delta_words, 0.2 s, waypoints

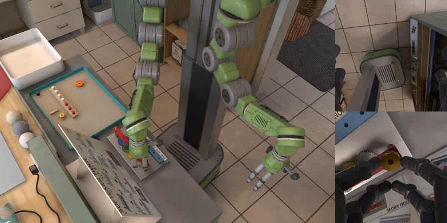R -84 1043 599, 0 100 1, 12 1 -99, 24, tips 19 -20 146, 18 20 146, -18 7 146, -18 -7 145. L 401 1010 526, 0 100 0, -86 0 -51, 126, tips 18 74 147, 18 -74 147, -18 -74 147, -18 74 147. Base. Camera 1135, 2 77 63, 100 -2 0

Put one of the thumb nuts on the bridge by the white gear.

R right 4 up 4 near 9 ccw 29 open 9t500494500i500507500m500511500r500489500 L right 0 B500500500
